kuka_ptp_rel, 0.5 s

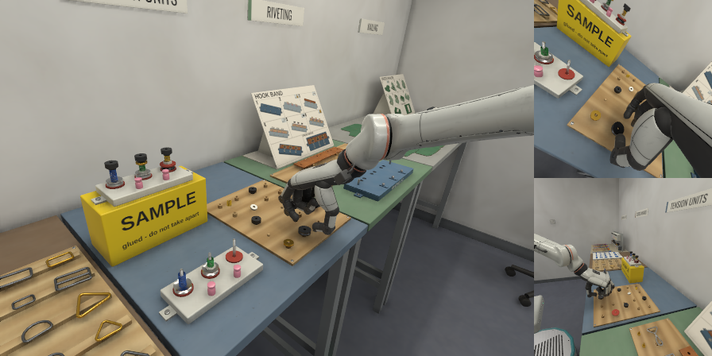R joints 34 -4 118 11 36 -40, 529 -244 26, 0 0 -100, 96 -29 0, 24, tips 23 35 154, 24 99 157, 8 62 105, -14 57 94, -30 55 84. Torso joints 334. Camera 369 363 441, 37 -83 -42, -90 -43 5

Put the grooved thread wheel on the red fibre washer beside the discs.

PTP_REL {A1 -0.10, A2 1.22, A3 1.52, A4 2.42, A5 -3.02, A6 -1.00}
GRIP(24.0)
